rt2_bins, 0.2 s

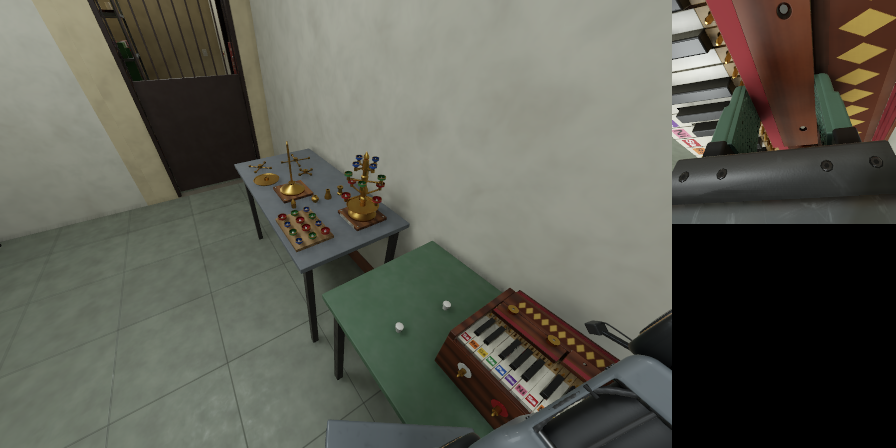R 239 -412 197, -1 0 -100, 55 -83 -1, 49. Base. Camera 26 170 792, 78 4 -62, 5 -100 0

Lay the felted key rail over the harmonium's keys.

0 128 128 124 128 128 128 149 128 128 128
